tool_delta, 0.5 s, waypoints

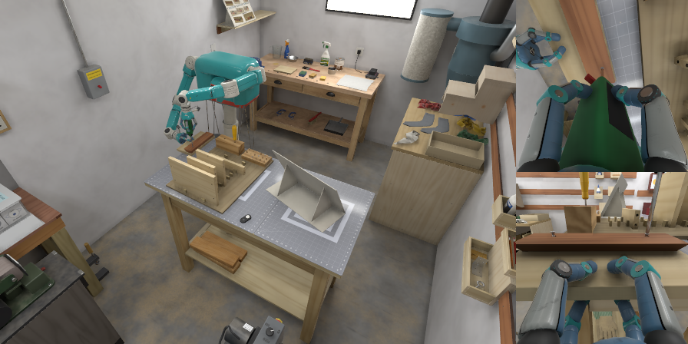R -473 1154 1749, 86 -1 -51, -36 70 -61, 22, tips 0 -17 122, 18 0 122, 0 18 123, -18 0 122. L -442 980 1640, 1 100 0, 100 -1 -2, 35, tips 0 23 122, 24 0 122, 0 -25 122, -24 0 122. Base. Camera 2123, 0 63 77, 100 0 0

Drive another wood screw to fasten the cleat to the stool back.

R500500500501499501485t498522487i466509472m494457457r542506457 L500500512502500501486t500466477i457500466m500544465r543500466 B501500500
